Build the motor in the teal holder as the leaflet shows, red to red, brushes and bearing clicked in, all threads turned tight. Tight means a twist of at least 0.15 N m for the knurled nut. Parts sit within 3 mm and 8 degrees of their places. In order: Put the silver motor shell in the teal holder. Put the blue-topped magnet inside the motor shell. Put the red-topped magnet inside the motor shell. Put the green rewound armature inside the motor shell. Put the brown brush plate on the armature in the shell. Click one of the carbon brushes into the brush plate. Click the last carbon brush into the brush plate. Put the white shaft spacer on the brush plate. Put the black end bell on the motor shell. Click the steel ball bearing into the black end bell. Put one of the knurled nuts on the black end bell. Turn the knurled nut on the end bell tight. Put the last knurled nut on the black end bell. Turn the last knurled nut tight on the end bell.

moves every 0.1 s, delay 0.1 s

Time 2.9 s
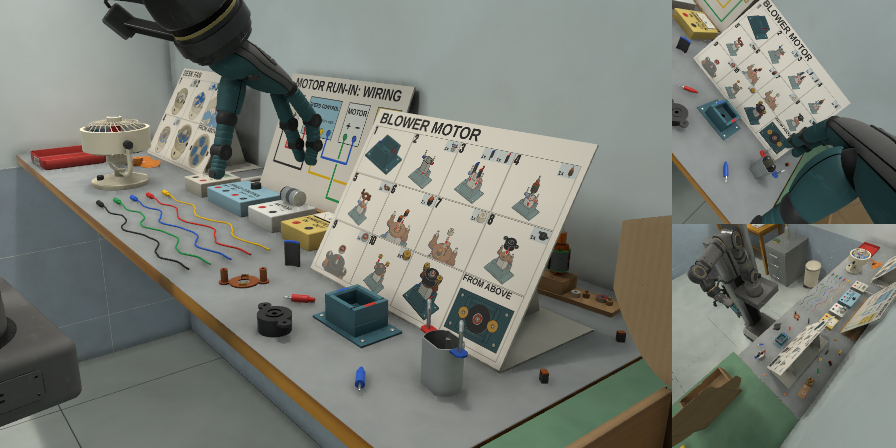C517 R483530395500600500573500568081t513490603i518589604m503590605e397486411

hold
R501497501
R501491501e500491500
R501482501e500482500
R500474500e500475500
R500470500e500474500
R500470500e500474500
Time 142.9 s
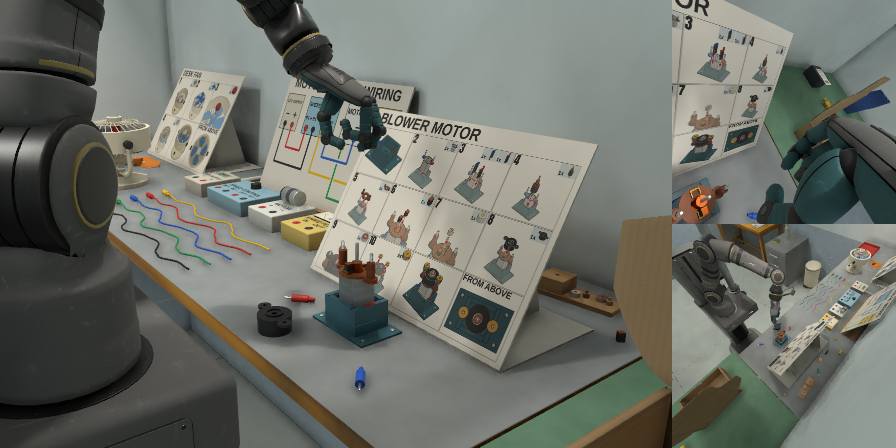C517 R505538451500600500588500453009t514524591i515555592m506537562e448468392

R519479491500477500500
R524487489500476500500
R527493488500476500500
R529497487500476500500
R529499487500477500500
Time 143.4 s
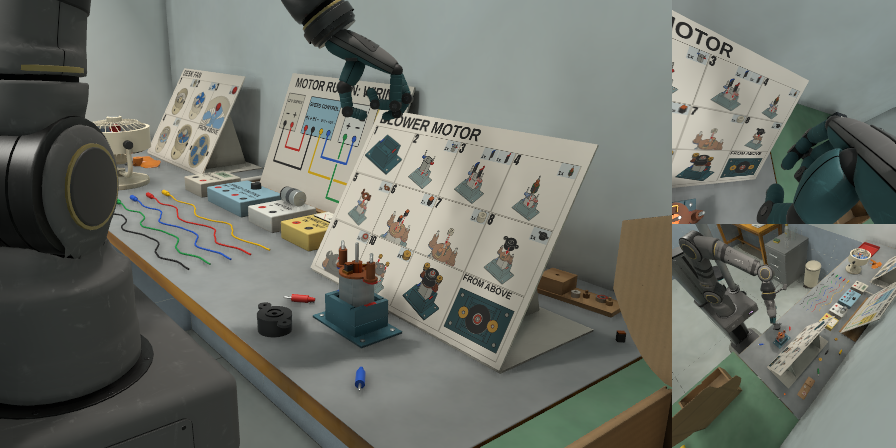C517 R513530447500600500599500487009t514524591i515555592m506537562e448465382

R529499487500476500500
R529500487500476500500
R529500487500476500500
R529500487500476500500
R529499487500476500500
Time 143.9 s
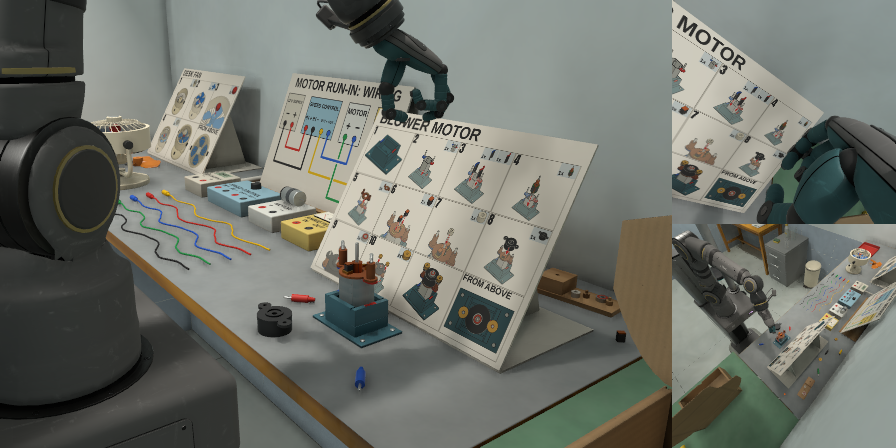C517 R525529442499600499597501523009t514524591i515555592m506537562e449464377

R530499486501476500500
R530499486501477500500
R530499486501476499500
R529500487500476499500
R529500487500476499500
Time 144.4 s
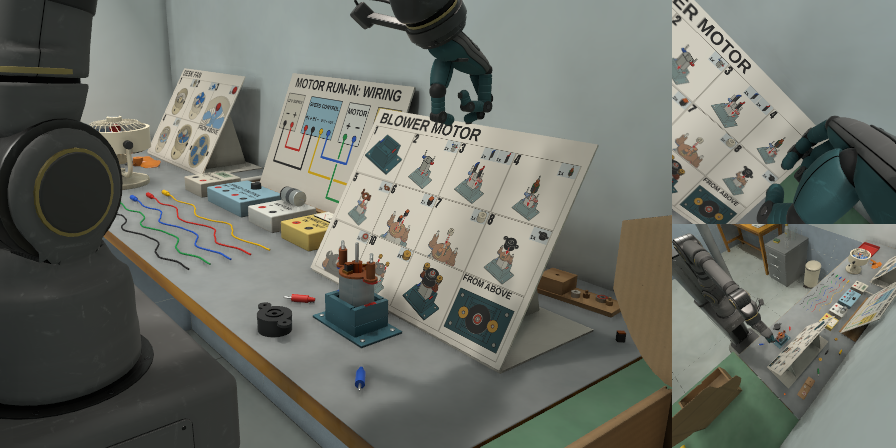C517 R537529436499600499584501555009t514524591i515555592m506537562e453465378

R529500488500476500500
R529499487501476500500
R529499488501475500500
R529500487501475500500
R529500487500476500500
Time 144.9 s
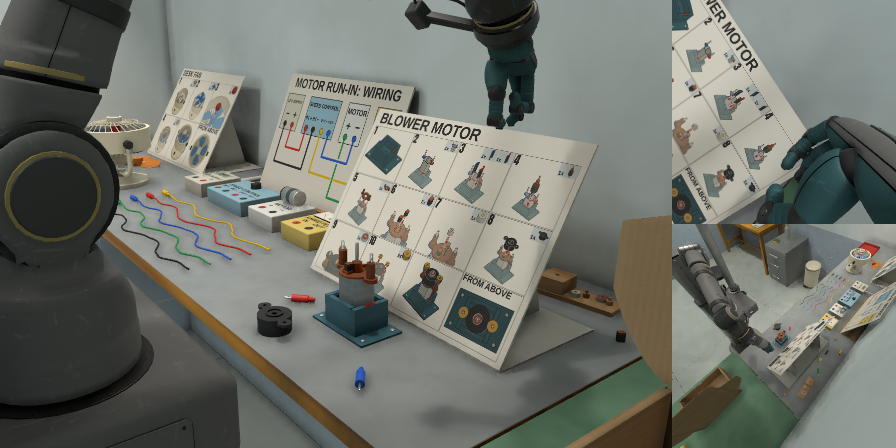C517 R550529430500600499559501581009t514524591i515555592m506537562e464468382

R529500487500476500500
R529500487500476500500
R529500487500477500500
R526500488501479500500
R522500490501482500500
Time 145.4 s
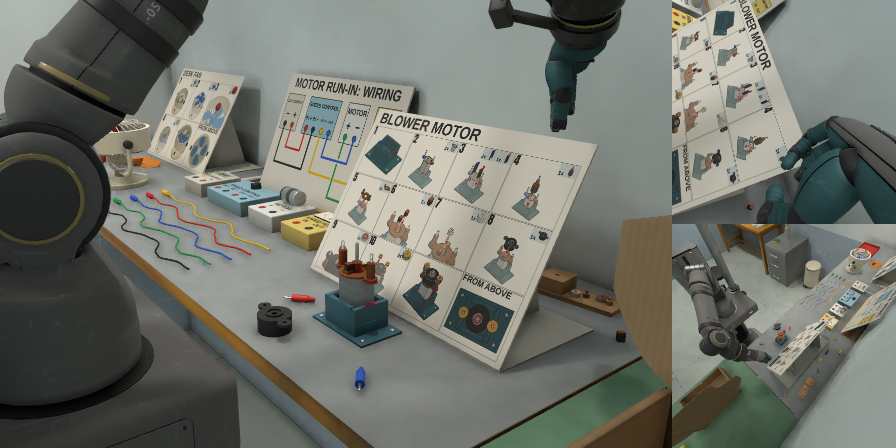C517 R562529425500600499526501597009t514524591i515555592m506537562e482479383

R514500493501488500500
hold
hold
hold
R500500500
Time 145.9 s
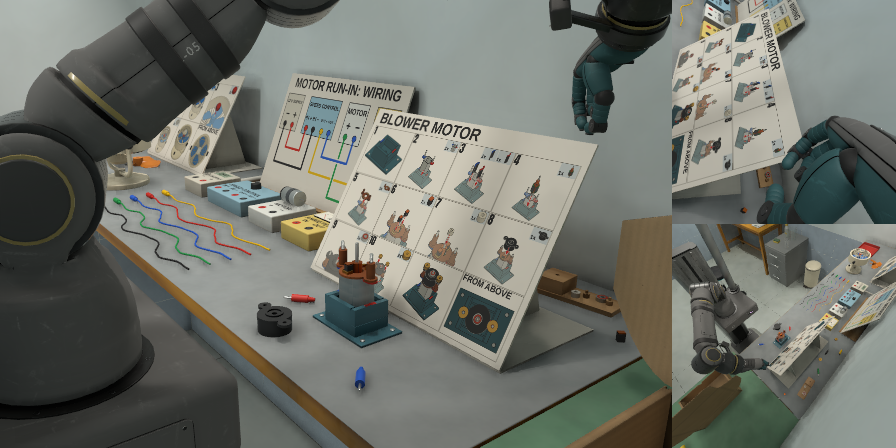C517 R568529422500600500509500600009t514524591i515555592m506537562e492488382

hold
hold
hold
R499500500
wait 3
B501500500
B509500500
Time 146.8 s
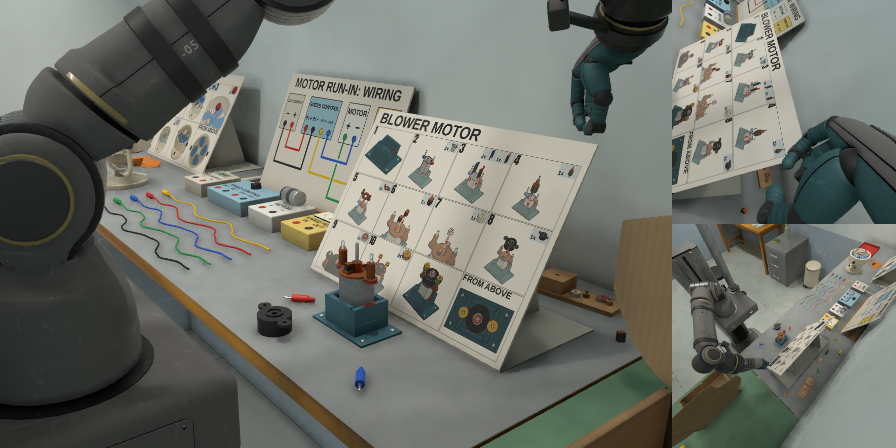C517 R568529422500600500510500600009t514524591i515555592m506537562e492488382

B524501500
B539501500
R504502504499500500500 B549501499
B552501499
B548502500
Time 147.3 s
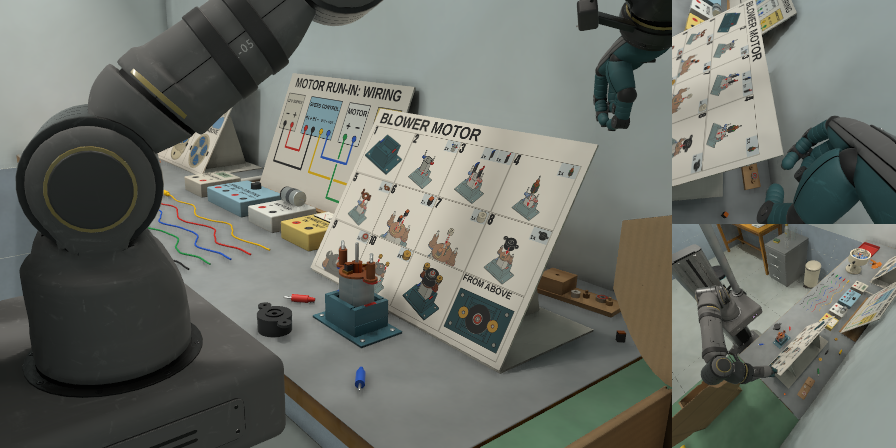C517 R579529431500600500510500600009t514524591i515555592m506537562e504488391

B538501500
B522501500
hold
hold
hold
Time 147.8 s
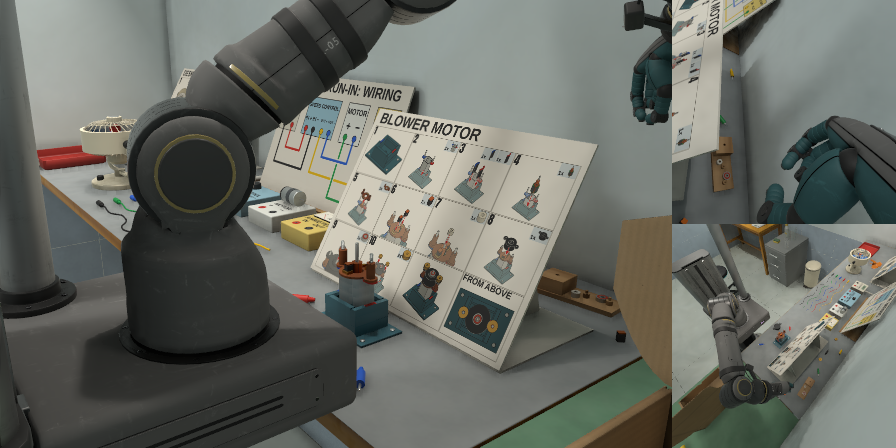C517 R593529442500600499510501600009t514524591i515555592m506537562e516488401

hold
R501501500
hold
hold
hold
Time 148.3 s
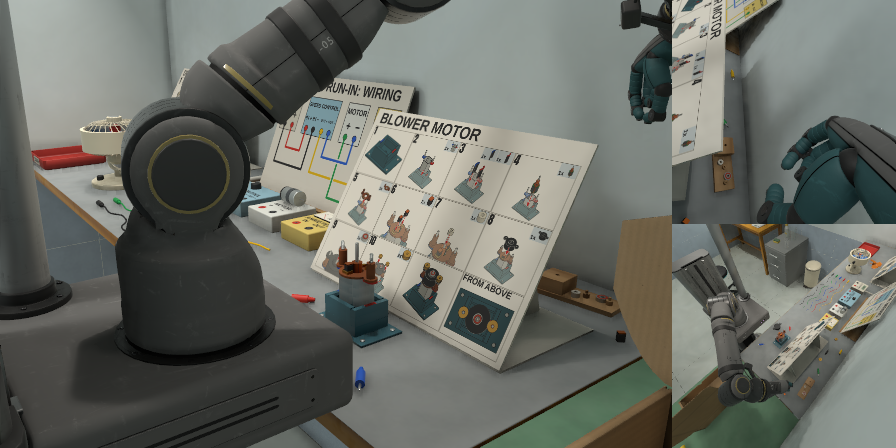C517 R592529441500600499510501600009t514524591i515555592m506537562e516488401

R501510500
R502522499
R503537499
R503546499
R503553500
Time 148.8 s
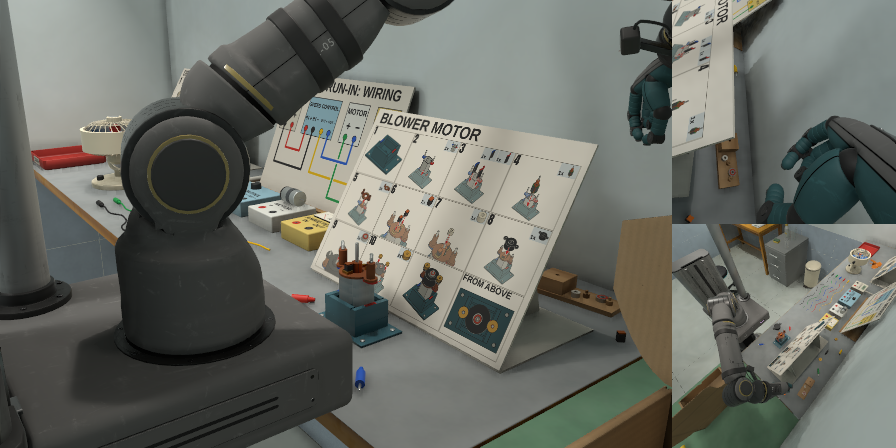C517 R593538441500600499510501600009t514524591i515555592m506537562e516488401

R502556500
R502558500
R502559500
R502559500
R502558500501500500500
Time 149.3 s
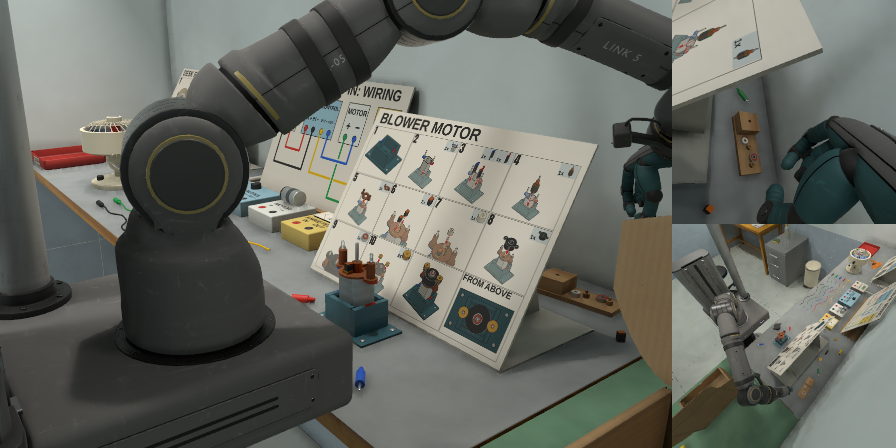C517 R594563441500600499510501600009t514524591i515555592m506537562e520493402

R502556500
R502552500
R501545500
R501539500
R501530500e506518503
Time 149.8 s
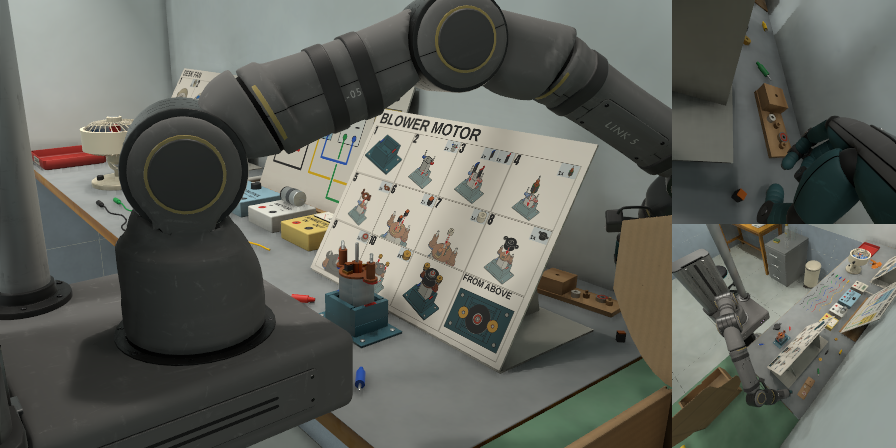C517 R595585441499600500510500600009t514524591i515555592m506537562e526504402

R501523500e504515504
R500513500
hold
R500501500
hold
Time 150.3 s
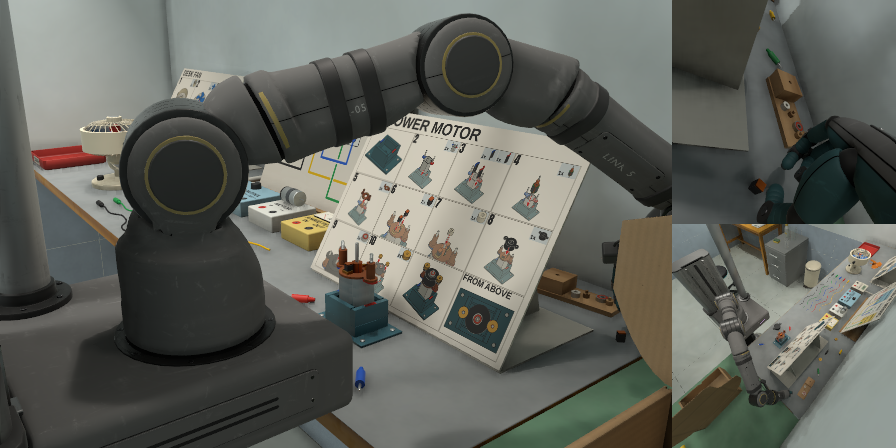C517 R595593441500600500510500600009t514524591i515555592m506537562e527510403

hold
R500506500500498500500
R500512500500496500500
R500516500500496500500
R501516500500497499500
R501514500500498499500
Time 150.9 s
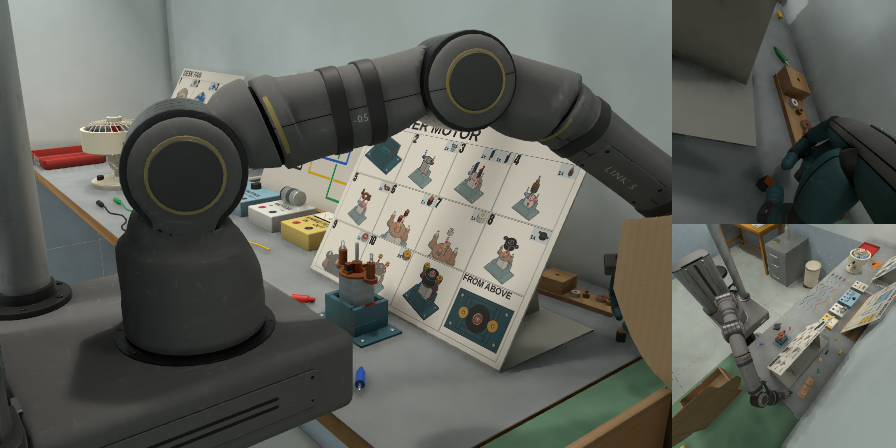C517 R595597441500600500506500600009t514524591i515555592m506537562e528513402

R500511500
R500506500
hold
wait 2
Rt500505500i500495500
hold
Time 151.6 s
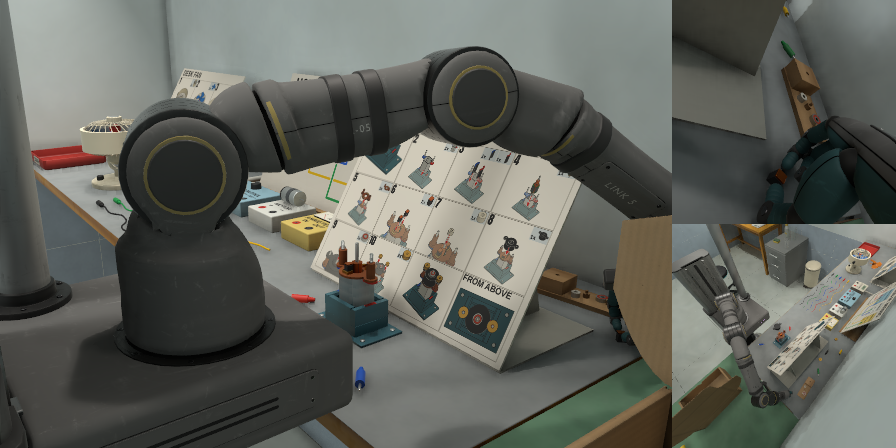C517 R595601441500600500505500600009t514524591i515555592m506537562e529517402

Ri500495500
Ri501495500
Ri501495500
Rt500501500i501495500
Rt500499499i500499499
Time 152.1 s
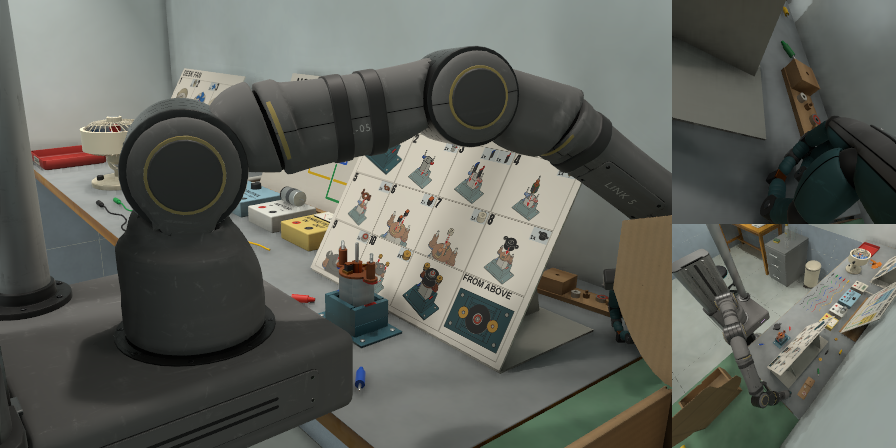C517 R595601441501600500505500600001t515529591i516548592m506537562e529517402

Rt500502498i500498498m500500499
Rt501505497i501496497m500500497
hold
Rt501505498i501495498m500500497
Rm500500497
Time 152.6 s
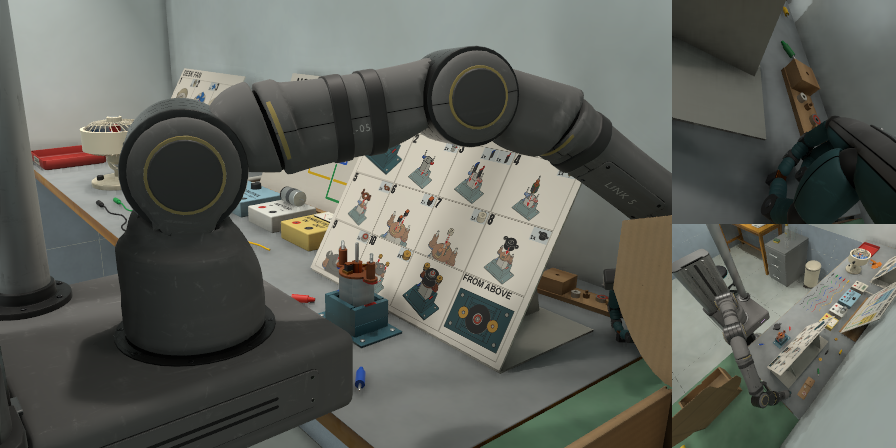C517 R595601441501600500505500600000t515529590i516546591m506537560e529517402

hold
Rm500500497
R500496499
R500489499
R500483500m500500498
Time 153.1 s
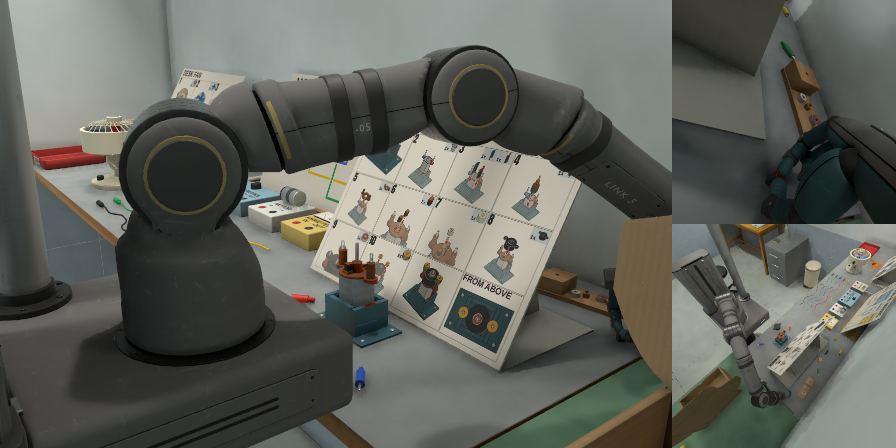C517 R595600441501600500505500600000t515529590i516546591m506537555e529516402

R500479500
R500482500
Rm500501499
R500495500
hold
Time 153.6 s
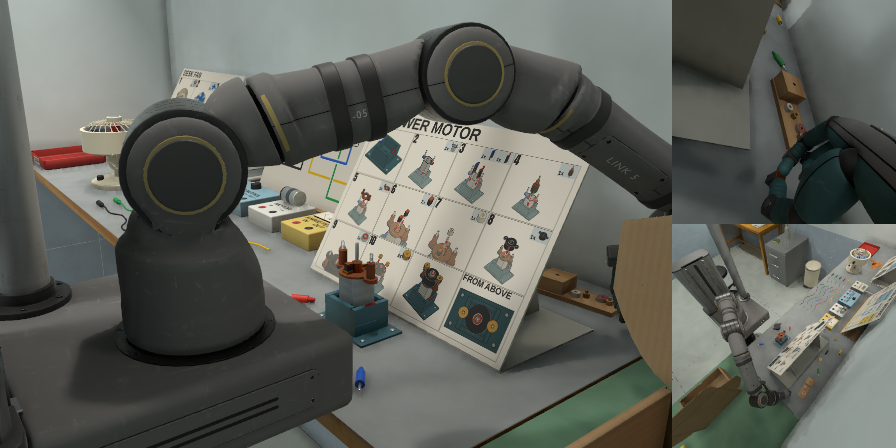C517 R595594441501600500505500600000t515529590i516546591m506537553e528512402

hold
hold
R499488497
R497476494500501500500
R494461488497504500500
R491452482495507500500
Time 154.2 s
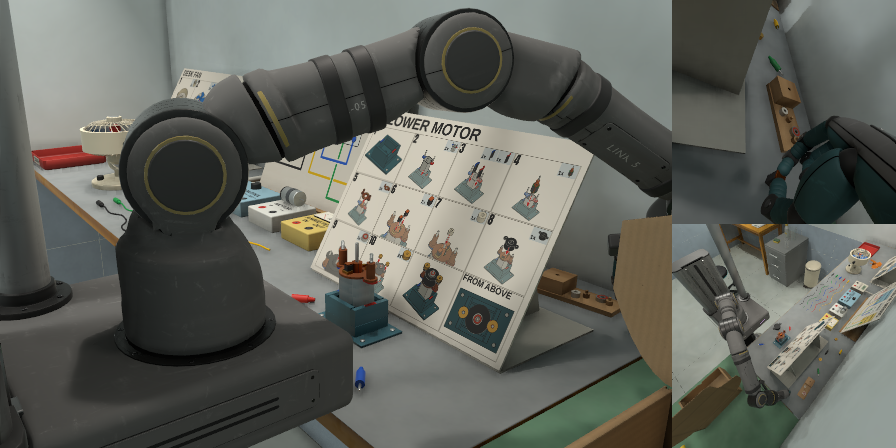C517 R594589440501600500505500600000t515529590i516546591m506538553e527509402

R489446478493508500500
R488444475493509501500
R486443474492509501500
R483445474492509501500
R473453475494506501500
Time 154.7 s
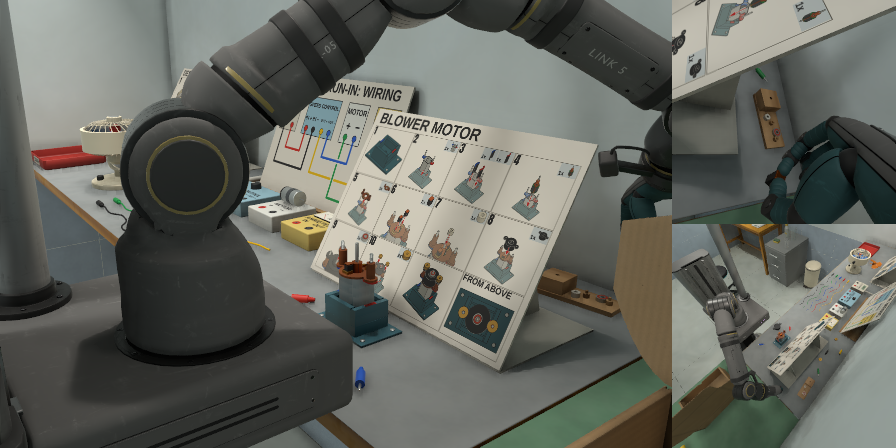C517 R589565430500599490518510598000t515529590i516546591m506538553e517489400

R462465476496503502500
R450483481498498502500e461467492
R443499486501494502500e463472491
R440512491502491502500
R439517495503490502500
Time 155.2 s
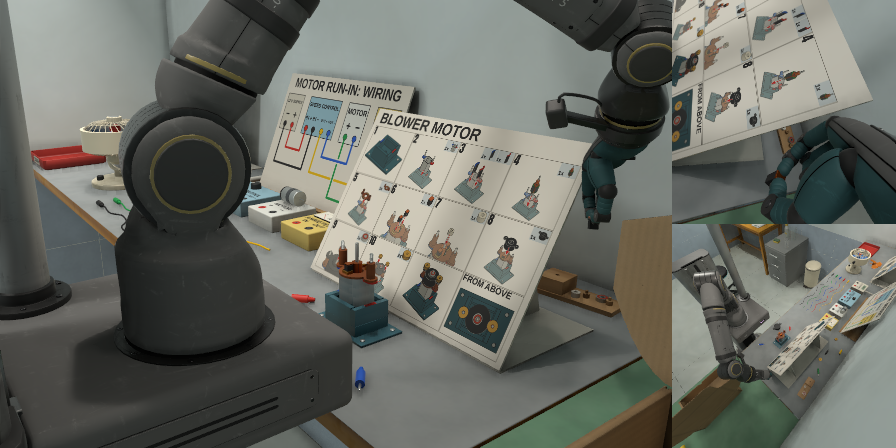C517 R571555421499599487518513597000t515529590i516545591m506538553e500473397

R439518502503488502500
R441516509504487502500
R444512518505484501500
R447509525507481500500
R449506532508479500500
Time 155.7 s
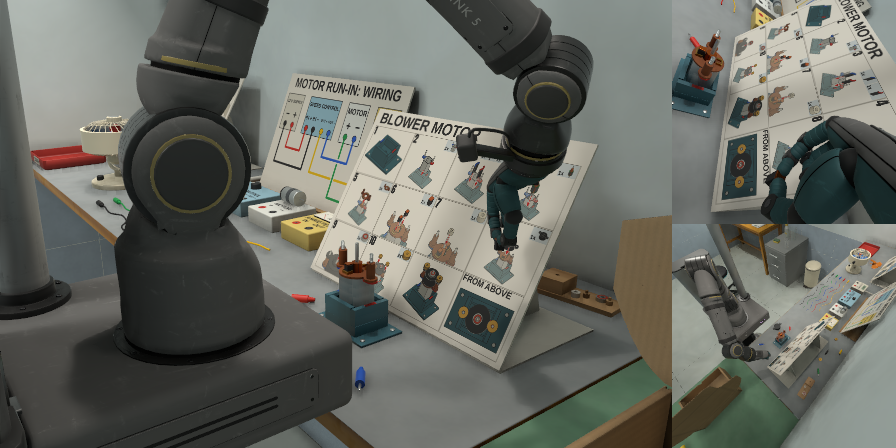C517 R545562425500600493499507600000t515529590i516545591m506538553e488467393

R450505537508478500500
R451504540508479501500
R452503540508479501500
R457503536507479502500
R462503533507481502500
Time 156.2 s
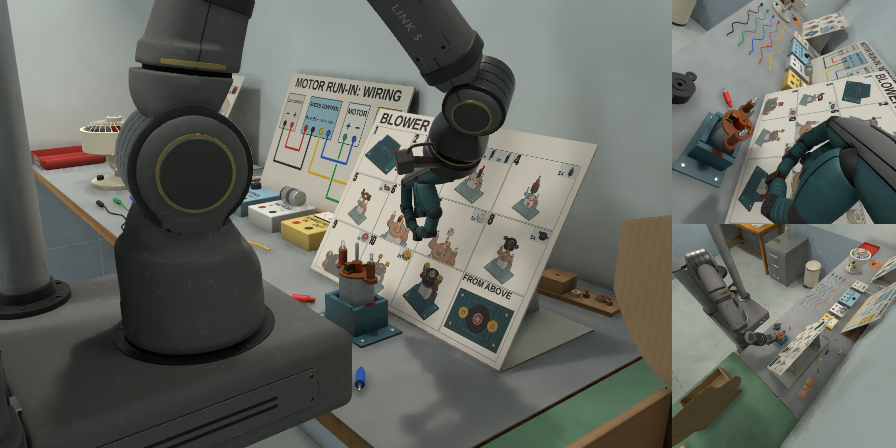C517 R524564441500600504468496594000t515529590i516546592m506538553e482465393

R468505530505487502500
R473507528503493501500
R479508523
R484507518
R491504511
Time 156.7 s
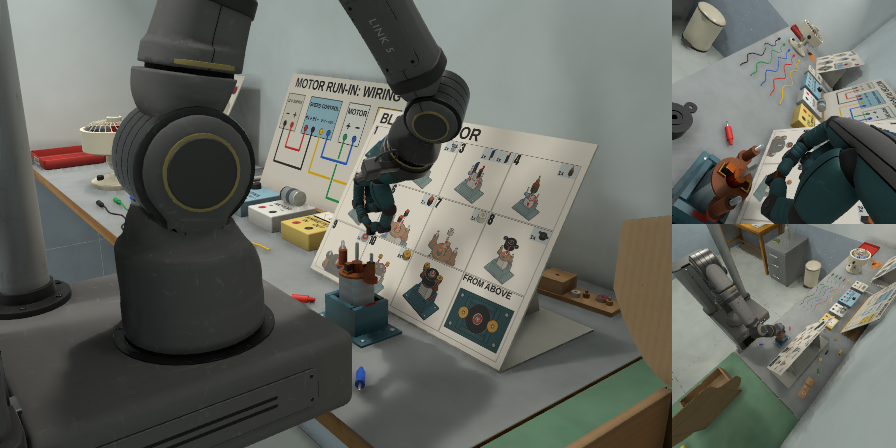C517 R511567454498600509454491588000t515529590i516546592m506538553e483466397

hold
hold
hold
R501506501
R502512502
R502517502t502505499
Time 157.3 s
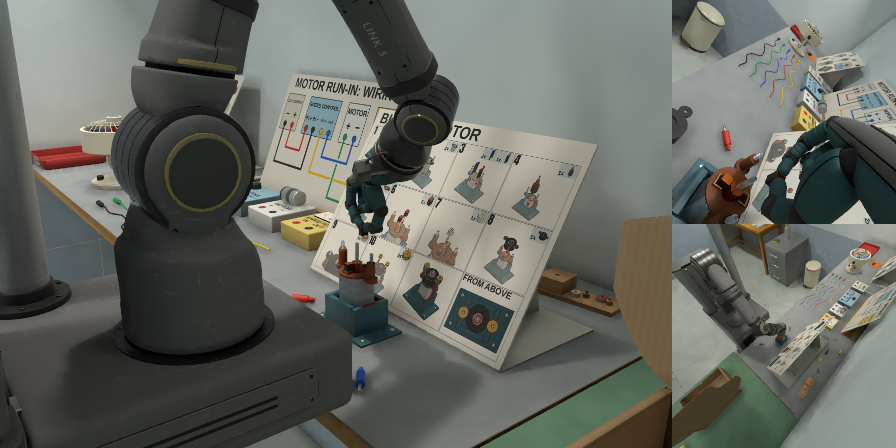C517 R509568456498600510454490588000t515529590i516546592m506538553e483466398

R502518501
R501516500
R500512500
R500507500
hold
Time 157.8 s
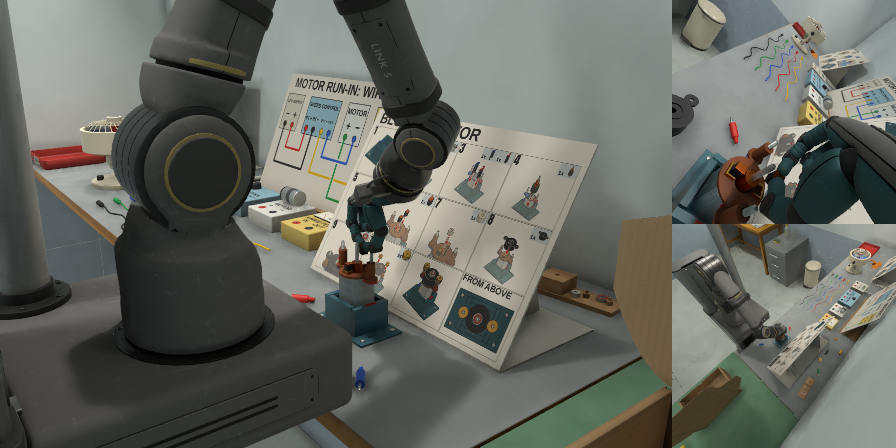C517 R509575456498600510454490588000t516529591i516546592m506538553e488468401

R501501500
hold
hold
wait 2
R501499500498496499500
R501499500495493498500
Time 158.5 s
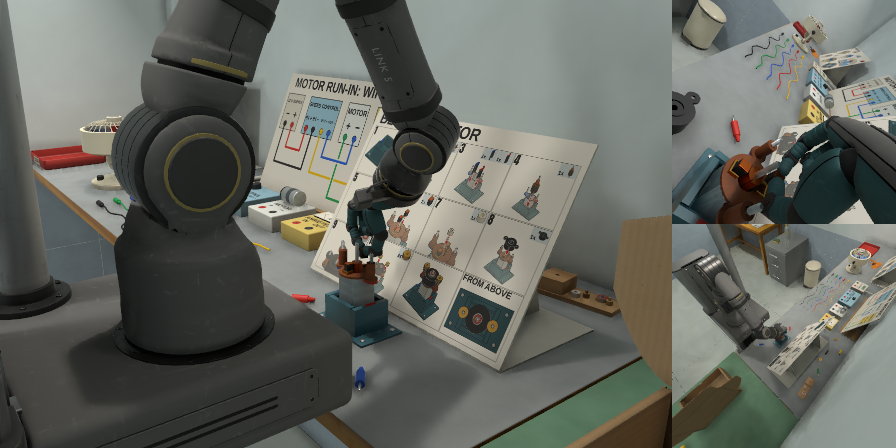C517 R509576456498600510454490588000t516529591i516546592m506538553e489469401

R501500500493491497500
R500500500494492497500
R500500500496495498500
hold
hold
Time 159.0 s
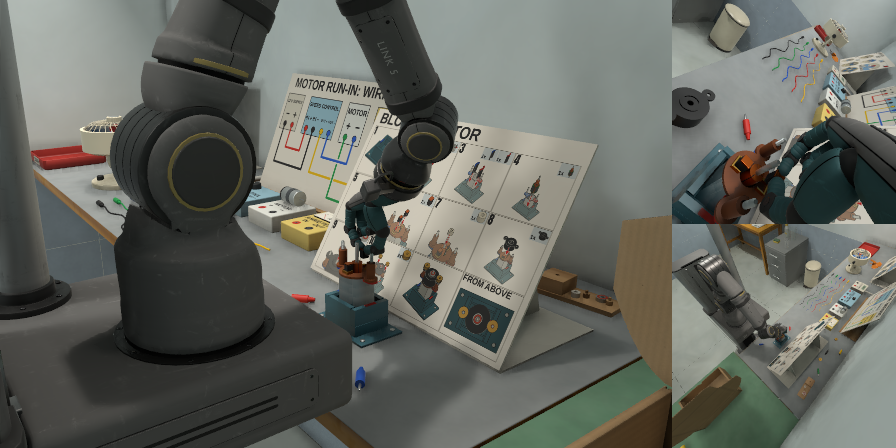C517 R510576456501600502445499583000t516529591i516546592m506538553e489469403

hold
R501500500500499500500
R502500500501495501500
R502501501501492501500
R502502501501493501500
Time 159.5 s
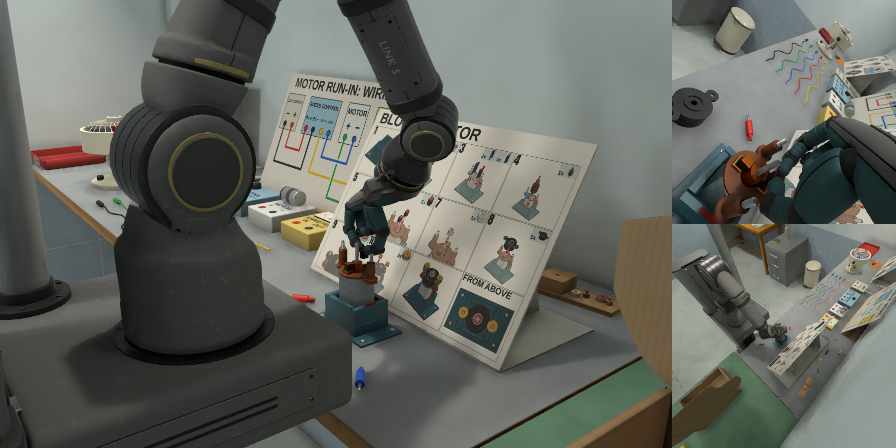C517 R510576456500600502442499581000t516529591i516546592m506538553e489469403

R501504500
R500504499
R500504499
R500503499
R500503499
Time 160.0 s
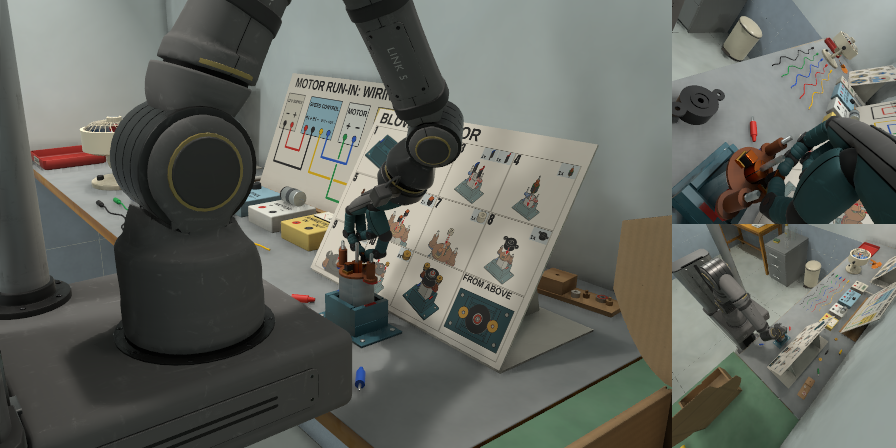C517 R510578456500600503438498578000t516529591i516546592m506538553e491470405

R500504499
R500505500
R500506500
R501506500
R501499500
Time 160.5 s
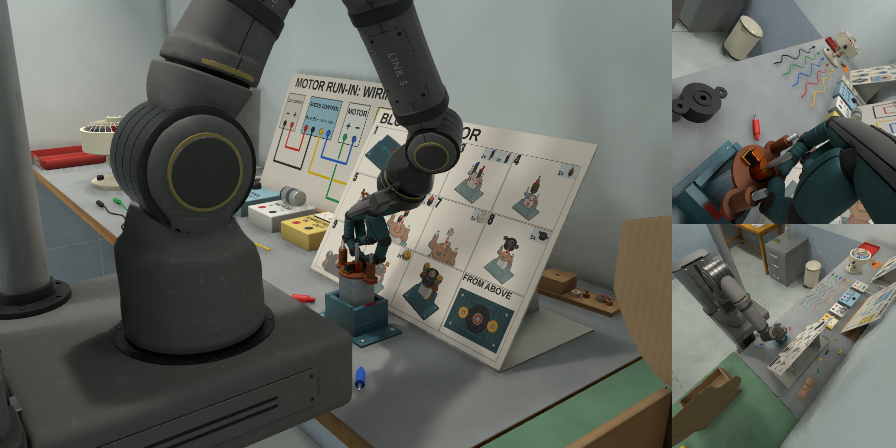C517 R510579456500600503438498578000t516529590i516546591m506538553e492471405

hold
hold
Rt499505497
hold
hold
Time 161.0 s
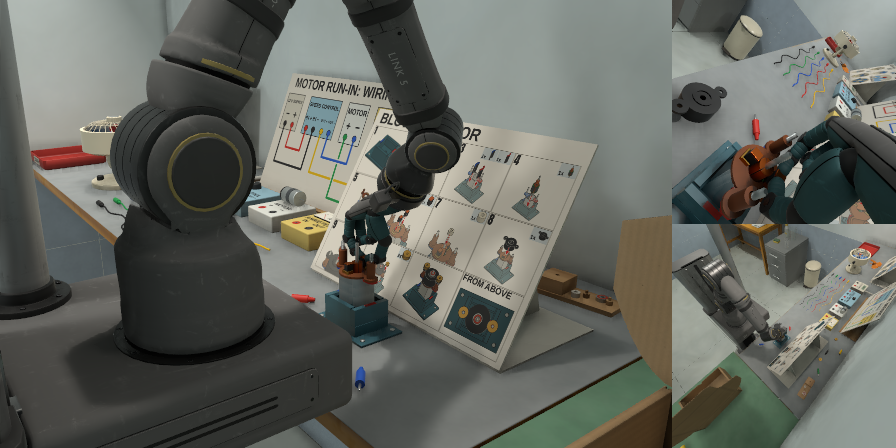C517 R510579456500600502438498578000t516529591i516546591m506538553e492471405

R500498500
R500496500
R500494499
R501494499
hold
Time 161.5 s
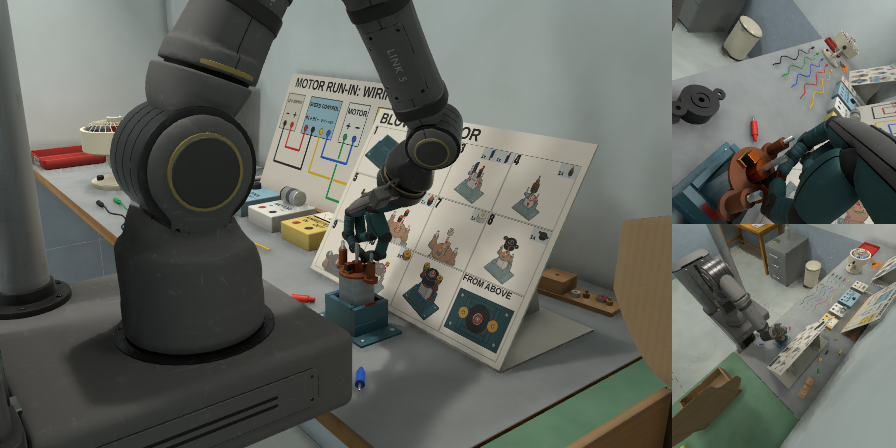C517 R510578456500600503438498578000t515529590i516546591m506538553e492471405

R501498500
hold
hold
R501498500497506502500
R501497500494513504500
R501499500493515505500
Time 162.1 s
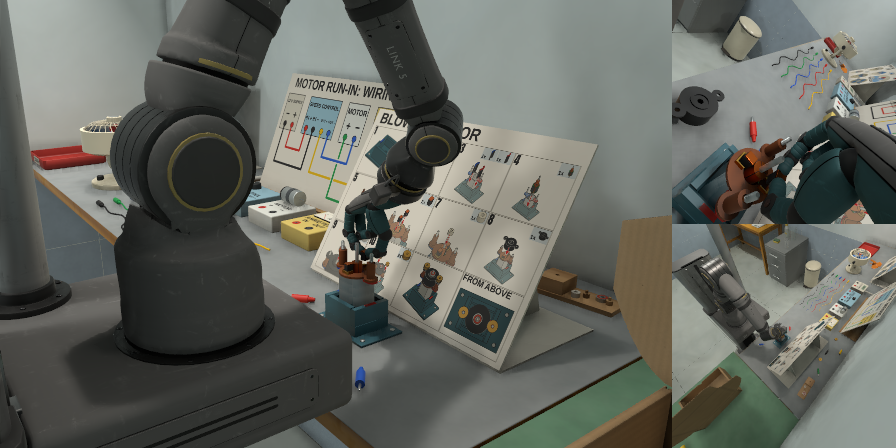C517 R510577456499600502439498579000t515529590i516546591m506538553e491470404

R500501500494513504500
R500502500497508503500
hold
hold
hold
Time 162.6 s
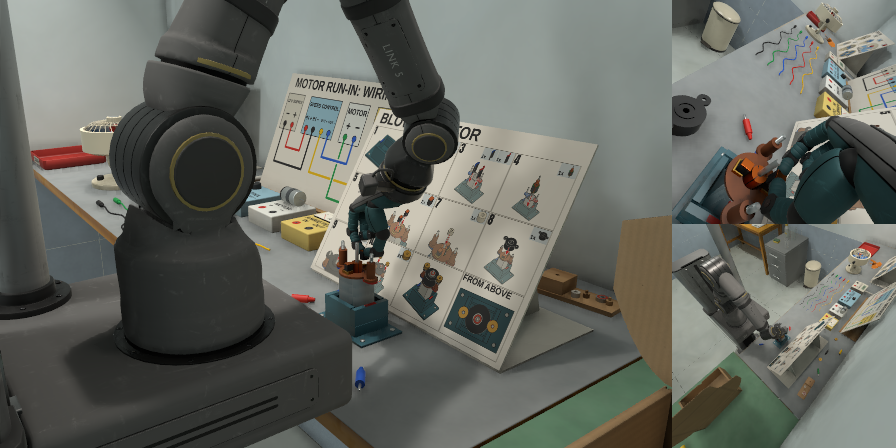C517 R509577456494600495453501588000t515529590i516546591m506538553e490470404

R501498499505502499500
R501497498510503499500
R501499497511503500500
R501501498509502500500
R501501499506501500500
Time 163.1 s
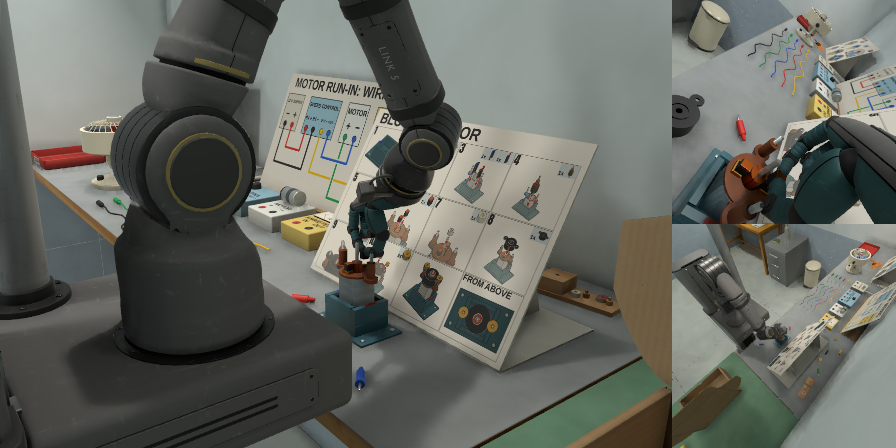C517 R510577456494600504455494589000t515529590i516546591m506538553e490469402

hold
R500500499
hold
hold
hold
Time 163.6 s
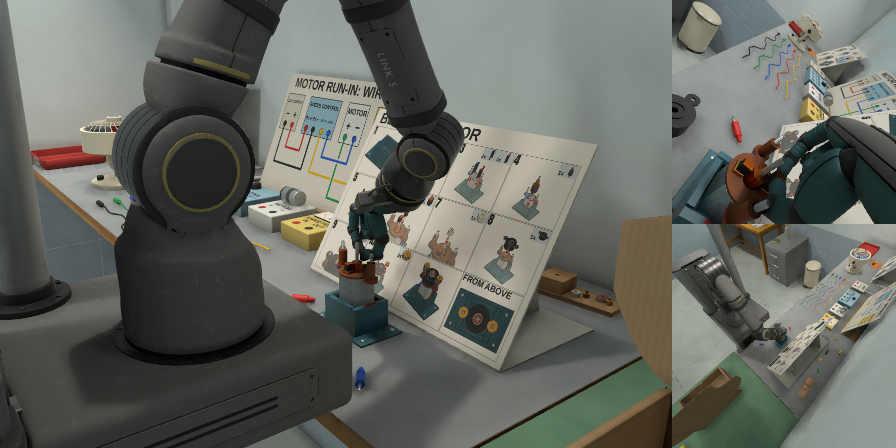C517 R509577456494599509456489589000t515529590i516546591m506538553e491470402

R500501500501499500500
hold
R500502499501499500500
R500502499
R500503499
R500504499t501505499
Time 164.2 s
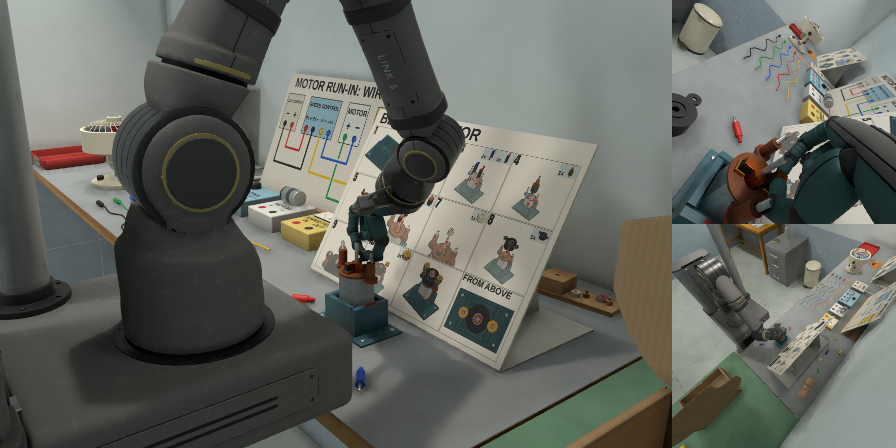C517 R509578456494599510455488589000t515529590i516546591m506538553e491470402

R500499500
hold
hold
hold
hold
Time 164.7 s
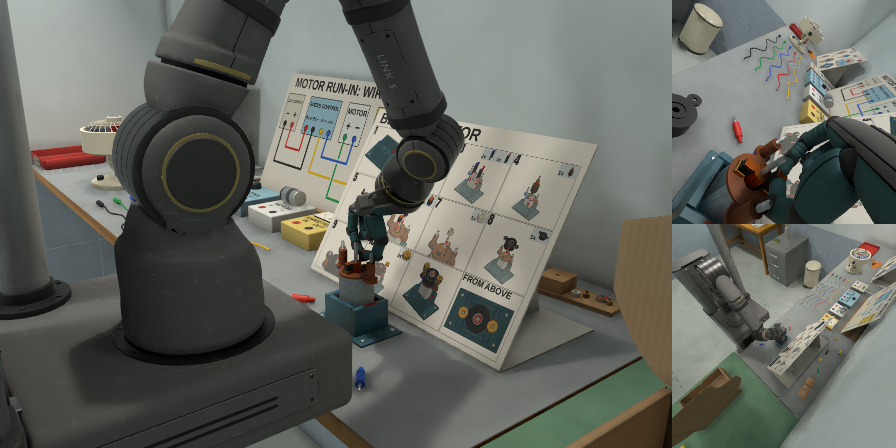C517 R509577456494599510455488589000t515529591i516546592m506538553e491470402

hold
R501499499
R501497499
R501496499
R500495500
hold
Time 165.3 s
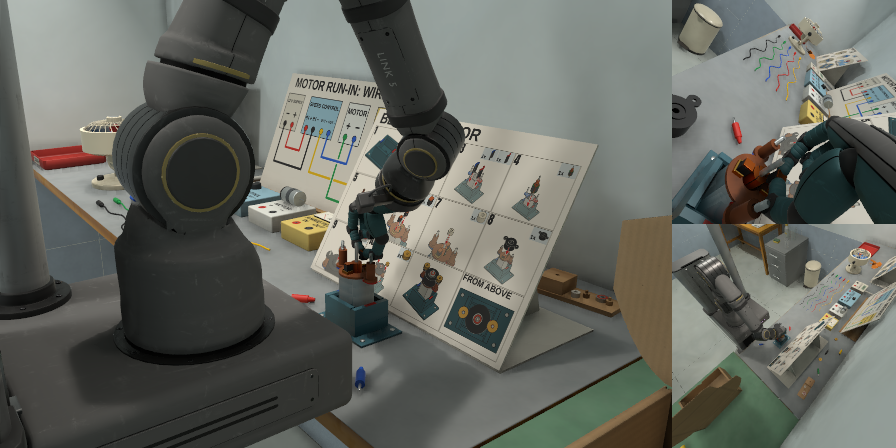C517 R509577456494599510455489589000t515529591i516546592m506538553e491469402

hold
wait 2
R501500500500499498500
R502501501501499494500
R502502501501499493500
R501503500501499495500
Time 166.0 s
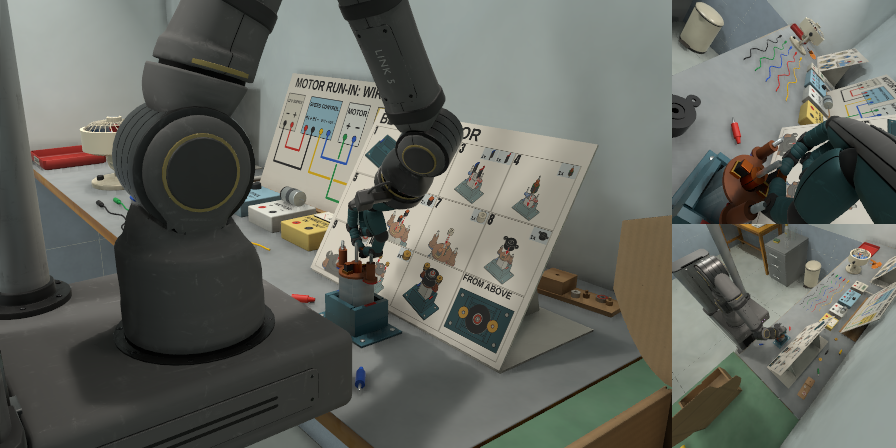C517 R509576456497599510454489588000t515530591i516546592m506538553e490469401

R500504500
R500504499
R500504499
R500503499
R500503499
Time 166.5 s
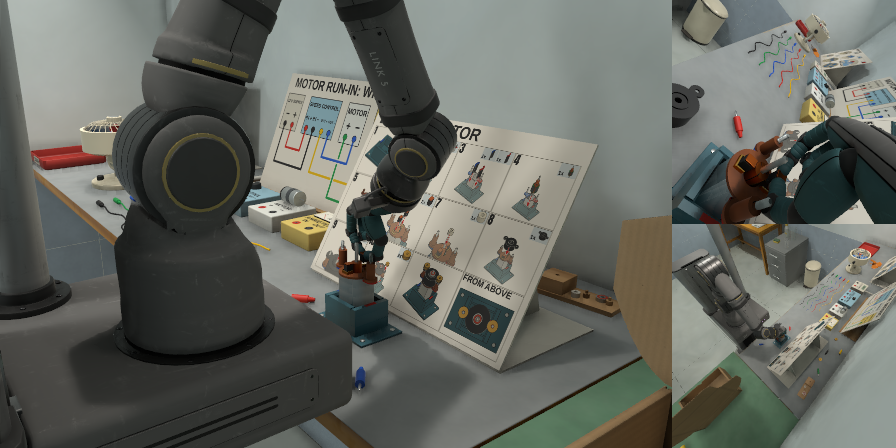C517 R510578456501599511453491588000t515529591i516546592m506538553e490469401

R500504500
R501506500
R501507500t502505497
R501506499
hold
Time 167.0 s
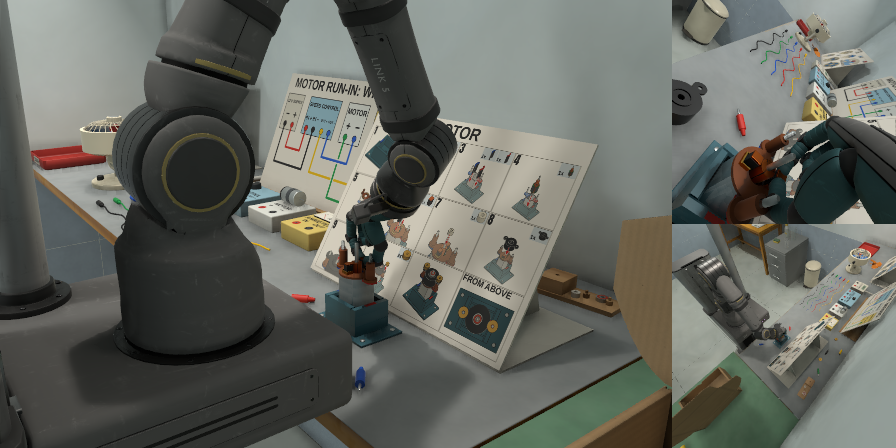C517 R510580456501599511453491588000t515529591i516546592m506538553e492470402

R500499500
hold
hold
hold
hold
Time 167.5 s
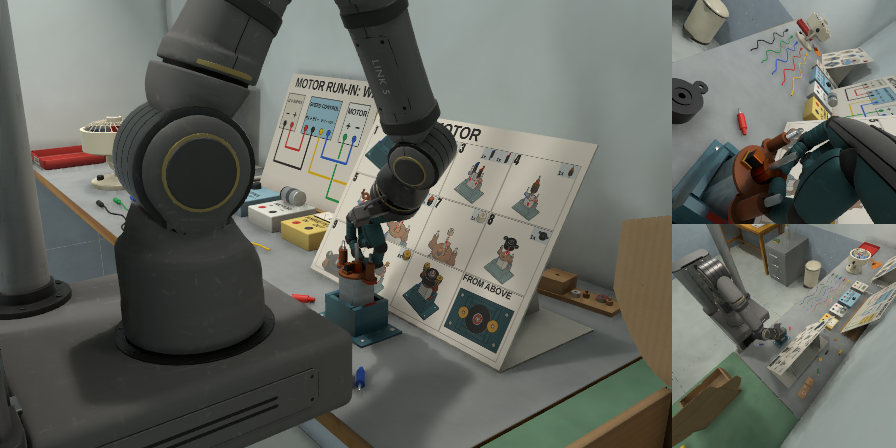C517 R510580456501599511453491588000t515529590i516546592m506538553e492470402

hold
R501500499t501503499i500496498
Rt500501500i500499500
Rt500499500i500501500
R500499499t500498500i500502500
Rt500498500i500502500
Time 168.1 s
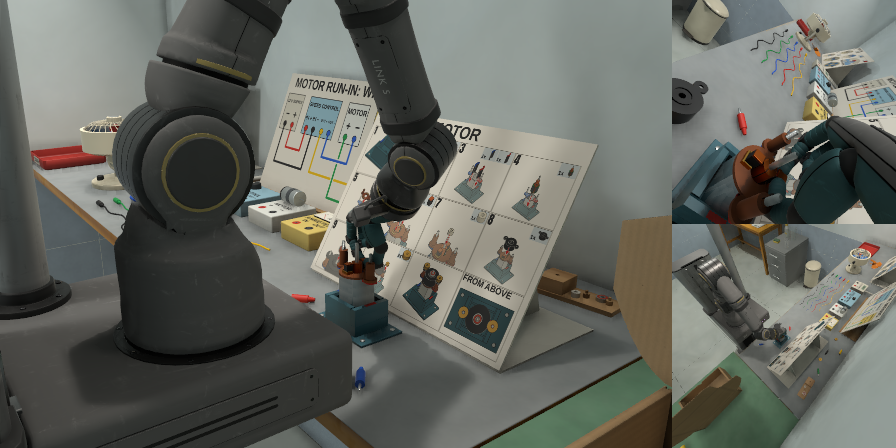C517 R510580456501599511453491588001t515529590i516547592m506538553e492470402

Rt500497500i500502500
Ri500502500
Rt501497500
Rt501497500
hold
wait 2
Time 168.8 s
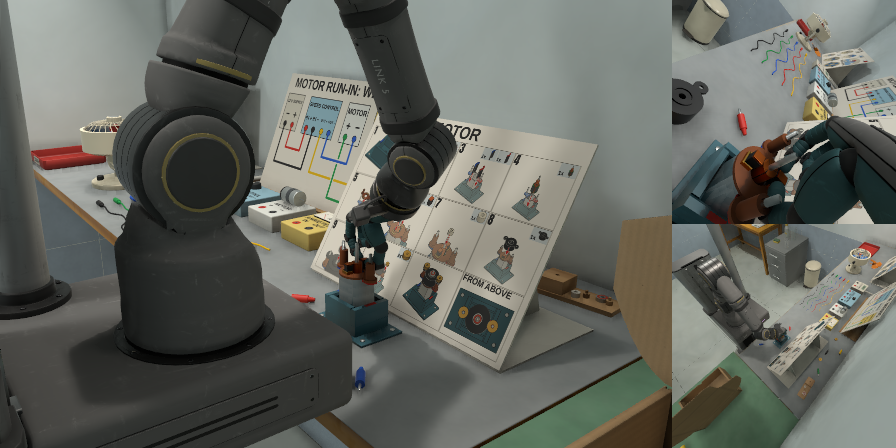C517 R509580456501599511453491588006t515525590i516550592m506538553e492470402

R501498499
R501494499
R500491499499500500500
R499491500493500501500t501499501
R498494501489500501500
R499497501490500501500t502500500
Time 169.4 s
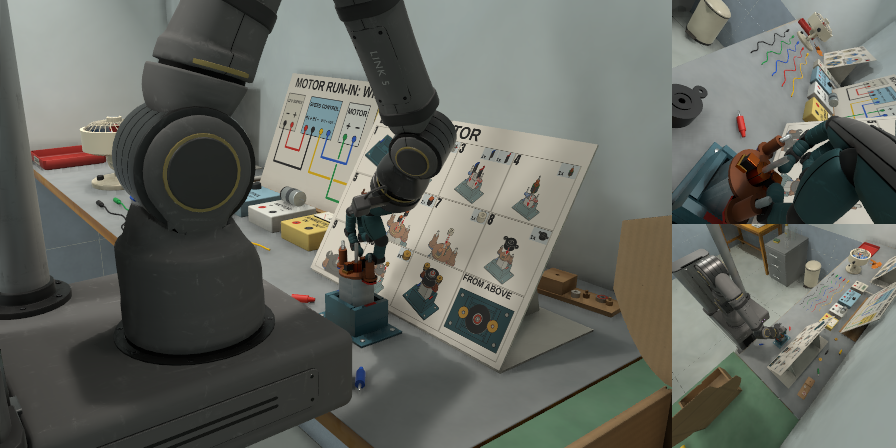C517 R509578456500600507453494588007t515524590i516550592m506538553e490469401

R500499501t501501500i500502500m500500501
Rt500502500
Rt500502500
hold
Rt499503500i500496500m500499509
R502500499t499505500i500495500
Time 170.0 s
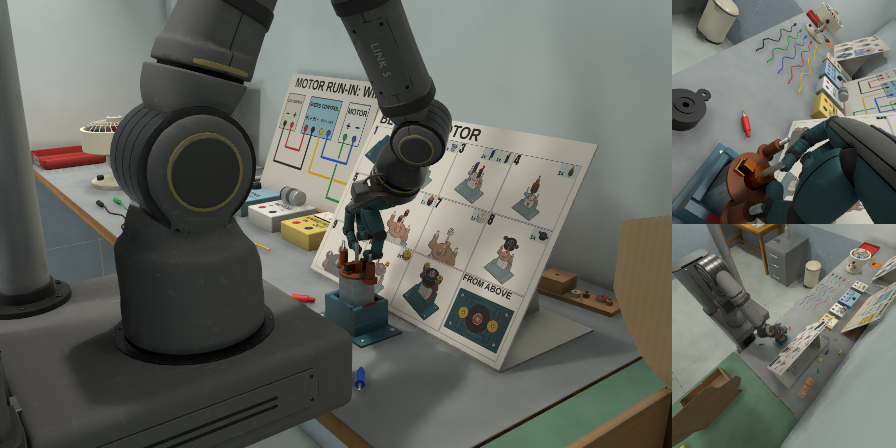C517 R509577456500600500453500588006t516526591i516552592m506538554e488469402

Ri500495500
Rt499504500i500495500
R502499500t500503500i500495500
Rt500503500
R501500500t500504500i500498499
